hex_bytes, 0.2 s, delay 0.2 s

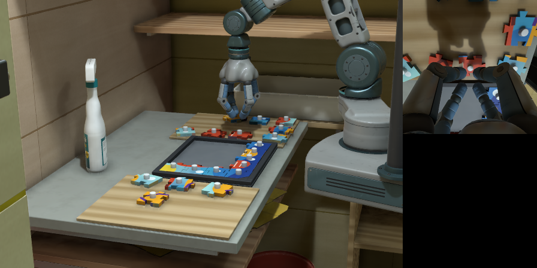R 101 527 1879, 1 100 0, 46 -1 -89, 23, tips 0 -21 158, 21 0 157, 0 21 157, -21 0 157. Base. Camera 614, 0 30 95, 100 2 0

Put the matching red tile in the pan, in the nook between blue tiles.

80380283A800800800DAD800800800800800800800800800800800800800800800
